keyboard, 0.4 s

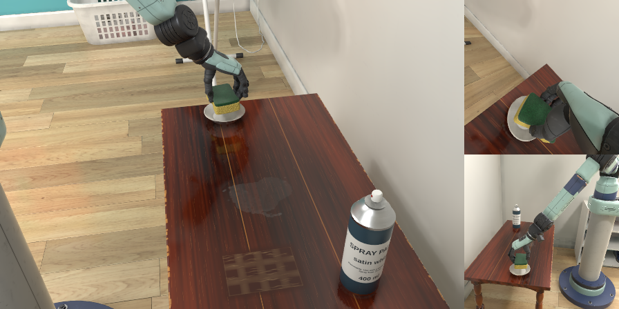R -36 571 1027, 0 100 0, 92 0 39, 49, tips 15 11 125, 21 75 126, 4 74 125, -13 71 122, -28 85 109. Camera 1095, -2 60 80, 100 3 0

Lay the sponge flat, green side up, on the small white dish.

> f4 w2 x15
